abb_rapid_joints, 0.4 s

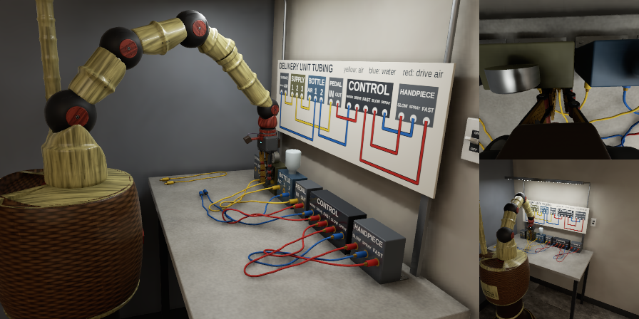R joints -17 40 23 72 0 44 18, 698 210 62, 2 0 -100, 0 -100 0, 13. Torso joints 257. Base. Camera 128 -1084 516, 32 91 -26, 94 -33 2
MoveAbsJ [-17.5,40.0,22.8,71.5,-0.3,44.0,17.7], vmax, fine, tool0;
g_MoveTo 12.8;
Set_torso [257.5];
Set_base [0.0,0.0,0.0];

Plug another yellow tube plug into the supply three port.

MoveAbsJ [-17.5,40.0,22.8,71.6,-0.3,44.1,17.8], vmax, fine, tool0;
g_MoveTo 24.0;
Set_base [-0.1,0.0,0.0];
